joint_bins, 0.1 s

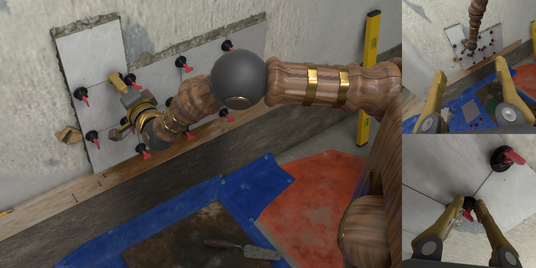R joints 102 -12 -21 75 -118 -57 -118, 670 -404 722, 70 -71 -1, 23 21 95, 23. L joints 131 40 9 136 93 -55 -14, 379 101 794, 40 -92 -7, -92 -39 -7, 100. Torso joints 157. Camera 303 345 1373, 15 -68 -72, -98 -20 0

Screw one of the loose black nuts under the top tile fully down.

129 131 133 128 126 125 156 25 128 128 128 128 128 128 128 255 128
